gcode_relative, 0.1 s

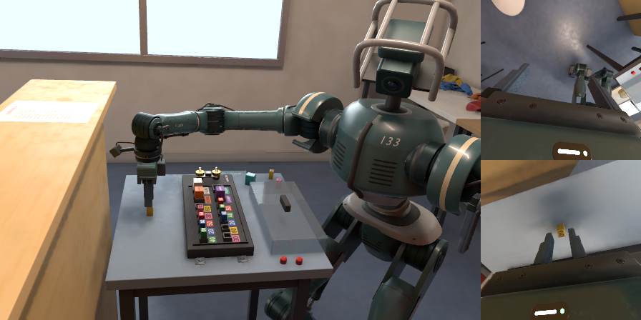R 532 -370 51, 1 0 -100, -57 -82 0, 29. L 392 408 261, 0 0 -100, 0 -100 0, 110. Base. Camera 1020 497 620, -62 -66 -41, -75 66 6

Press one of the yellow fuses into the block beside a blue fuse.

T1 G91 G1 X-0.3 Y0.4 Z-5.1
